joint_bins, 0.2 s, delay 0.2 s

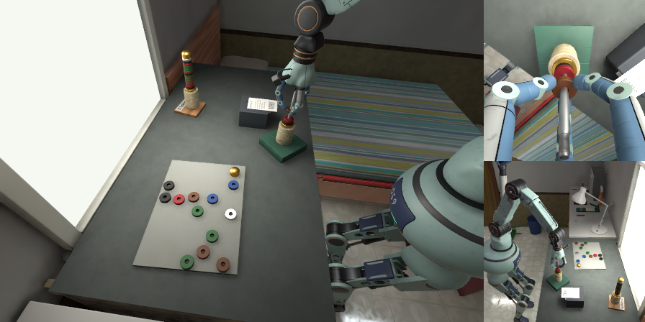R joints 21 19 108 4 44 46, 416 -164 172, 0 0 -100, 34 -94 0, 25, tips 0 -20 146, 17 10 146, -18 11 146. Torso joints 263. Base. Camera 445 460 573, 12 -66 -74, -97 -24 5

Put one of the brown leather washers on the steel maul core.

128 129 127 128 128 128 17 128 128 128 128 128 128 128 128 128 128 128 128 128
